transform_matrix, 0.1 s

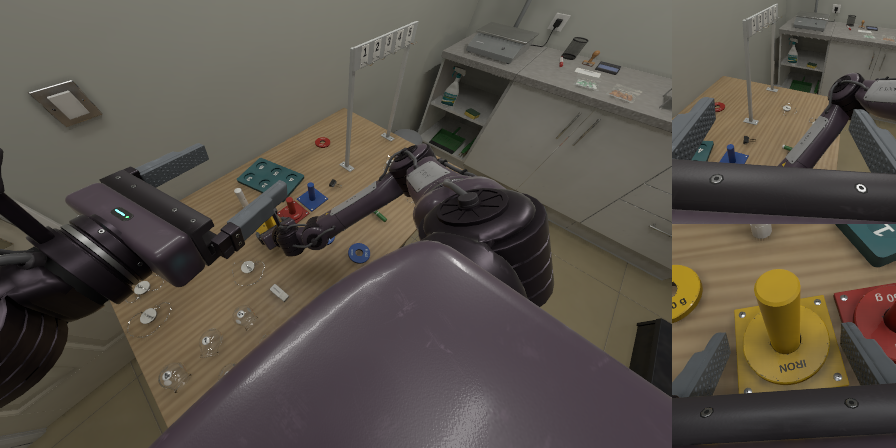R 567 -196 828, 79 -7 -61, -9 -100 0, 90. L 322 -105 1310, 28 -95 -18, -96 -27 -3, 110. Camera 106 -51 1491, 39 -40 -83, -71 -70 0
right matrix: 0.609 -0.089 0.788 0.567 -0.053 -0.996 -0.072 -0.196 0.791 0.002 -0.612 0.828; gripper: 0.090
left matrix: 0.019 -0.961 0.275 0.322 -0.178 -0.274 -0.945 -0.105 0.984 -0.031 -0.176 1.310; gripper: 0.110

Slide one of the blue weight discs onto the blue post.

right matrix: 0.609 -0.106 0.786 0.538 -0.064 -0.994 -0.085 -0.198 0.790 0.001 -0.613 0.849
left matrix: 0.017 -0.961 0.276 0.322 -0.178 -0.274 -0.945 -0.105 0.984 -0.033 -0.175 1.310
